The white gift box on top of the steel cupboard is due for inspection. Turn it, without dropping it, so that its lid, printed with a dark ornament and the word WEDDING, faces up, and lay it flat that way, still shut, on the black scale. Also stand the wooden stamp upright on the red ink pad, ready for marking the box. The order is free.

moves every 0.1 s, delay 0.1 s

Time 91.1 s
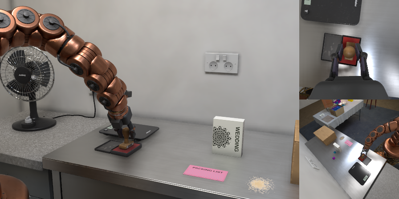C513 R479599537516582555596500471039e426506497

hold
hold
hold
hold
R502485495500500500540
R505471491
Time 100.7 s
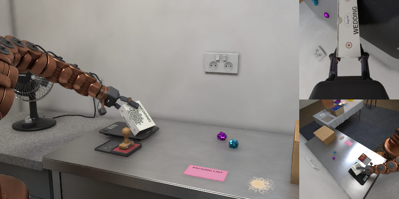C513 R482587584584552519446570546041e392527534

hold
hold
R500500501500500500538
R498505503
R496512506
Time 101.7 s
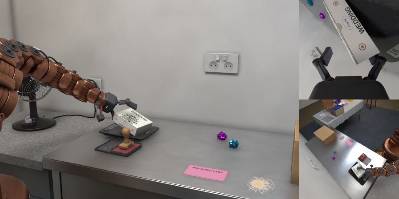C513 R479595588584552519446570546096e392532537

R494503504
R494499505
R494499506
R493499507
R492499507
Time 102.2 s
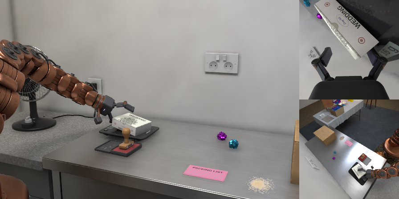C513 R476598590584552519446571546096e391533539

hold
hold
R500500500
hold
R500500500
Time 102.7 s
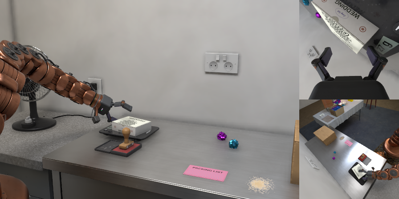C513 R474598592583552519446570546096e390533540

R498494500
R495483502
R490471503
R484461503
R480458501
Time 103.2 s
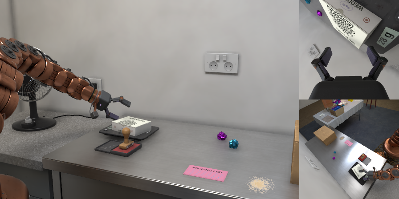C513 R472591593583552519446570546096e388529539

R478460500
R480466500
R483471499
R489482499
R495492499
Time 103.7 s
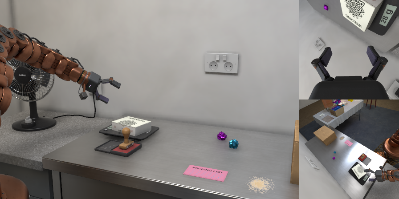C513 R461572593583552519446570546096e380515533

hold
hold
R501501500
hold
hold
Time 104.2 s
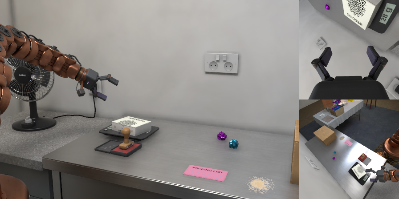C513 R460570592583552519446570546096e379514533

hold
hold
hold
hold
hold
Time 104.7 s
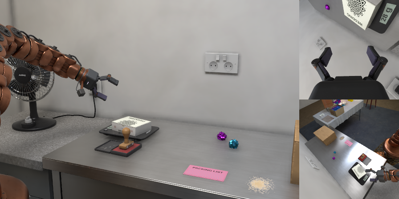C513 R460570592583552519446570546096e379514533

hold
hold
hold
hold
hold
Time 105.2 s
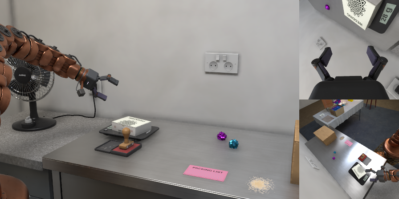C513 R460570592583552519446570546096e379514533

done
